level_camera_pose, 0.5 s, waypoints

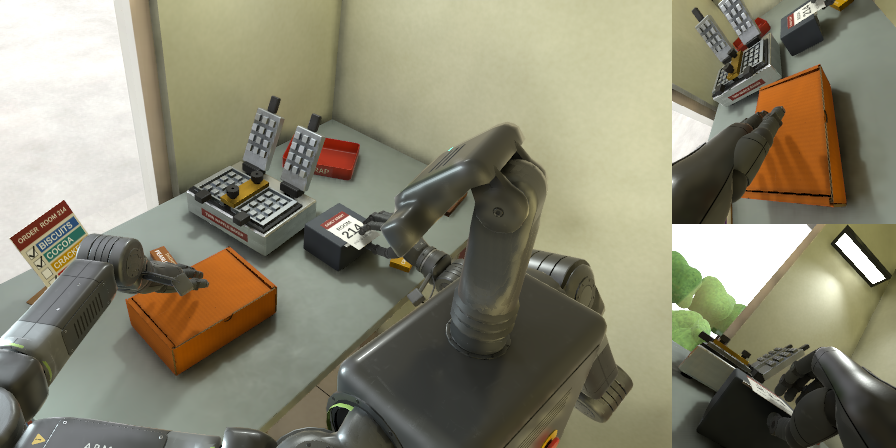R 133 791 940, -63 53 57, -40 -85 35, 20, tips 16 28 124, 21 63 125, 5 64 125, -13 64 122, -27 66 109. L -233 766 665, -3 100 -8, -29 -9 -95, 30, tips 56 -104 74, 26 -144 97, 5 -153 102, -17 -145 98, -40 -123 85. Base. Camera 870, 5 63 78, 100 -8 0
R533698485437553557460415535020t500500500i500500500m500500500r500500500l500500500 L442691416497600492471491405030t500500500i500500500m500500500r500500500l500500500 B500500500

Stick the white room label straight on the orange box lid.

R533698485437553557460415535007t499506500i500492500m499492500r500490500l500490500 L442691416498600492472492404029t499500501 B500499500
